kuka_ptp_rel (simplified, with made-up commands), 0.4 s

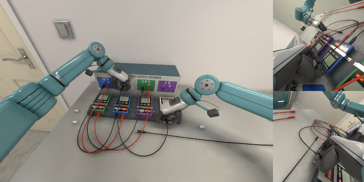R joints 91 41 -80 100 106 -65 -36, 477 -92 32, -7 0 -100, -1 100 0, 0, tips 19 36 106, 19 56 107, 7 45 63. L joints 91 22 -58 56 97 -87 -66, 625 127 84, 9 -1 -100, 9 100 0, 0, tips 18 -35 106, 19 -55 108, 7 -45 63. Torso joints 216. Base. Head 6 38. Camera 191 9 423, 79 8 -61, 10 -100 0

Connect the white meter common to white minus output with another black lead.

R: PTP_REL {A1 0.06, A2 -0.88, A3 0.26, A4 -2.17, A5 0.14, A6 -0.49, A7 -1.45}
L: PTP_REL {A1 0.84, A2 0.01, A3 -1.55, A4 -1.00, A5 0.69, A6 2.07, A7 -1.57}
L: GRIP(0.4)
L: SET_thumb({thumb_x 1.3, thumb_y -0.5, thumb_z -1.0})
SET_base({forward -0.4, left 0.0, turn_left 0.00})
